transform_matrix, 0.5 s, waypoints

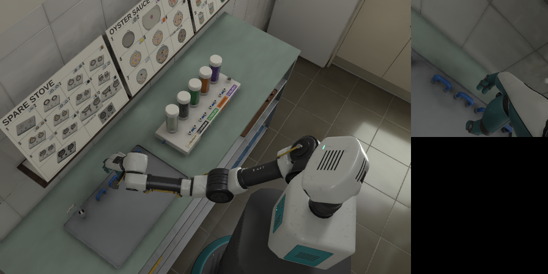R 659 -160 81, 0 0 -100, 95 -31 0, 66, tips 15 6 125, 24 88 125, 6 87 126, -10 40 66, -21 39 60. Base. Camera 271 410 1485, 5 -51 -86, -97 -22 8
matrix: 0.312 0.950 -0.003 0.659 0.950 -0.312 -0.004 -0.160 -0.004 -0.001 -1.000 0.081; gripper: 0.066; thumb: 0.015 0.006 0.125; index: 0.024 0.088 0.125; middle: 0.006 0.087 0.126; ring: -0.010 0.040 0.066; little: -0.021 0.039 0.060
base: 0.000 0.000 0.000

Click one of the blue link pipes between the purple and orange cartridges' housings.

matrix: 0.312 0.950 -0.002 0.659 0.950 -0.312 -0.003 -0.160 -0.004 -0.001 -1.000 0.082; thumb: 0.015 0.006 0.124; middle: 0.006 0.088 0.126; ring: -0.010 0.041 0.066
base: 0.035 0.048 -0.053
